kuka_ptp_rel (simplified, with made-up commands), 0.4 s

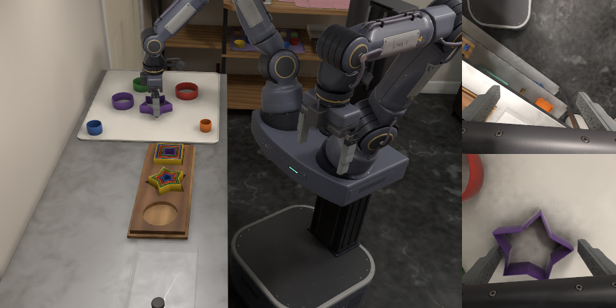R joints 16 22 -13 103 -18 46 6, 404 -410 33, 1 -1 -100, 39 92 0, 110. L joints -16 0 -17 88 -20 92 -2, 372 327 291, 0 0 -100, 0 100 0, 110. Torso joints 438. Base. Camera 953 841 833, -46 -66 -60, -84 54 4

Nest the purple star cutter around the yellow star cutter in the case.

R: PTP_REL {A1 0.07, A2 0.13, A3 0.10, A4 -0.25, A5 0.07, A6 0.33, A7 -0.24}
R: GRIP(90.5)
